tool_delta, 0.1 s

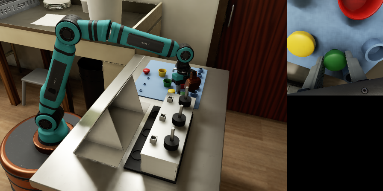R 229 719 1023, 7 98 -16, 92 0 40, 39. Base. Camera 748, 2 58 81, 100 -3 0

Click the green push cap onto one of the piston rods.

R500500499500500500490
